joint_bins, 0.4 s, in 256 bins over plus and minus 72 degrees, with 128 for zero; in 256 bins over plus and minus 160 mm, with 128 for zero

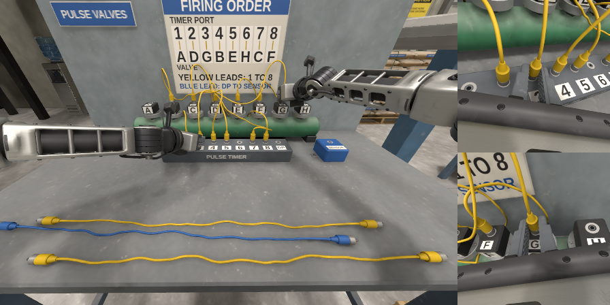R joints 108 27 -115 55 -99 24 35, 769 -207 172, 90 17 -40, 18 -98 0, 16. L joints 102 41 -113 100 -152 31 80, 626 104 70, 83 -38 -41, -42 -91 0, 16. Torso joints 283. Base. Head 0 32. Camera 127 0 327, 85 0 -53, 0 -100 0

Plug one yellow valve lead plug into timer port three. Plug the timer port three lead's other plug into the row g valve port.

130 129 129 129 129 130 127 0 131 129 128 129 132 129 126 0 129 128 128 128 128 128
